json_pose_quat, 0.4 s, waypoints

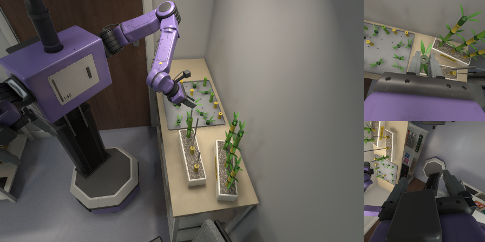R 401 -292 526, 14 26 -96, -17 -94 -28, 94. L 524 271 302, 47 53 -71, 75 -66 0, 22. Base. Camera 856 -340 1014, -33 54 -77, 81 59 6
{"right": {"position": [0.401, -0.292, 0.526], "rotation": [0.138, -0.984, 0.095, -0.058], "gripper": 0.094}, "left": {"position": [0.524, 0.271, 0.302], "rotation": [0.158, -0.843, -0.379, -0.347], "gripper": 0.022}, "base": [0.000, 0.000, 0.000]}

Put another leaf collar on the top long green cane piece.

{"left": {"position": [0.532, 0.260, 0.299], "rotation": [0.147, -0.852, -0.358, -0.353], "gripper": 0.016}}
